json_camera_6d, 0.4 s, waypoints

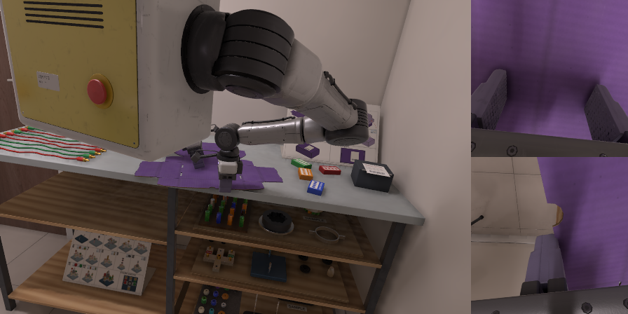R -34 100 889, -9 94 34, -10 -35 93, 0. L -141 12 1072, 23 90 37, 10 35 -93, 86. Base. Camera 415, 10 -93 -34
{"right": {"position": [-0.034, 0.100, 0.889], "rotation": [-0.991, -0.053, -0.124, -0.098, -0.346, 0.933], "gripper": 0.000}, "left": {"position": [-0.141, 0.012, 1.072], "rotation": [0.967, -0.255, 0.011, 0.104, 0.355, -0.929], "gripper": 0.086}, "base": [0.000, 0.000, 0.000]}

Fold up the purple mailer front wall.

{"right": {"position": [-0.033, 0.076, 0.889], "rotation": [-0.991, -0.056, -0.124, -0.096, -0.357, 0.929], "gripper": 0.000}, "left": {"position": [-0.141, 0.023, 1.073], "rotation": [0.966, -0.258, 0.006, 0.100, 0.353, -0.930], "gripper": 0.086}, "base": [0.000, 0.000, 0.000]}
